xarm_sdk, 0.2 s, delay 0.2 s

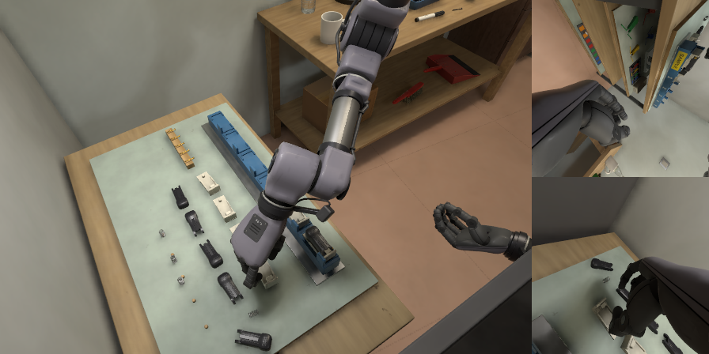R 372 -395 80, -1 0 -100, 93 -36 -1, 18, tips 15 23 108, 23 70 110, 5 44 74, -11 40 66, -27 38 59. L 100 -61 41, -45 -80 40, -11 50 86, 10, tips 15 -34 124, 22 -59 125, 5 -59 125, -12 -60 122, -31 -61 110. Base. Camera 614 -269 707, -57 -25 -78, -34 94 -5
right.set_servo_cartesian([372.1, -394.9, 80.3, -179.6, 0.0, 68.6])
right.set_gripper_position(161)
right.move_thumb(15.4, 23.5, 108.4)
right.move_index(23.0, 69.8, 109.8)
right.move_middle(5.0, 43.5, 73.8)
right.move_ring(-11.3, 39.8, 66.1)
right.move_little(-27.0, 37.5, 59.1)
left.set_servo_cartesian([100.1, -60.7, 41.2, 64.9, -18.4, -21.0])
left.set_gripper_position(86)
left.move_thumb(15.3, -34.5, 124.4)
left.move_index(21.5, -59.2, 125.4)
left.move_middle(5.0, -59.2, 125.3)
left.move_ring(-11.9, -59.8, 121.8)
left.move_little(-31.0, -61.0, 109.6)
base.move(0.0, 0.0, 0.0)

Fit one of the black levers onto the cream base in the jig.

right.set_servo_cartesian([483.4, -390.4, 64.3, -180.0, 0.1, 87.1])
right.set_gripper_position(160)
right.move_thumb(15.5, 23.5, 109.2)
right.move_index(23.2, 69.9, 109.8)
right.move_middle(5.0, 43.6, 73.7)
right.move_ring(-11.5, 40.6, 65.8)
right.move_little(-27.3, 37.5, 58.5)
left.set_servo_cartesian([100.4, -60.8, 41.2, 64.9, -18.4, -21.1])
left.set_gripper_position(85)
left.move_thumb(15.4, -34.5, 124.4)
left.move_index(21.5, -59.2, 124.7)
left.move_middle(5.0, -58.6, 124.6)
left.move_ring(-12.4, -59.8, 121.9)
left.move_little(-31.1, -61.5, 109.5)
